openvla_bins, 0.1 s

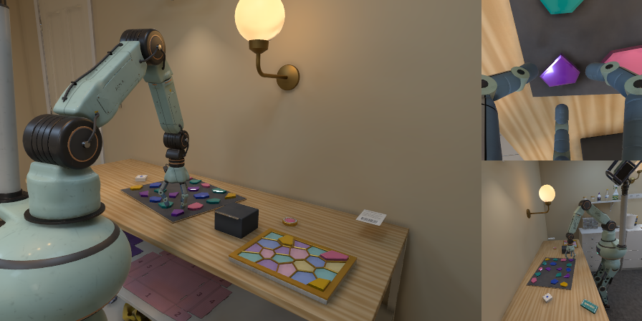R -249 165 1179, -3 97 23, 98 -1 19, 60, tips 0 -38 147, 33 19 146, -33 19 146. Base. Camera 493, 2 -97 -23

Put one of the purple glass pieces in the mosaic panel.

128 129 128 128 128 128 108 128 128 128 128 128 128 128 128 128 128 128 128
